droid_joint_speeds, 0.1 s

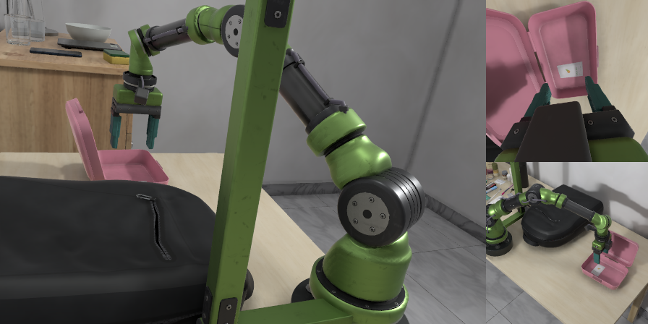R joints -27 50 -7 57 -16 82 -8, 524 236 113, 6 5 -100, 10 -99 -4, 69. Camera -362 371 423, 85 -39 -35, -37 -92 15

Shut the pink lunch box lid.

[-0.09, -0.22, 0.00, -0.28, -0.03, 0.19, 0.09, 0.35]
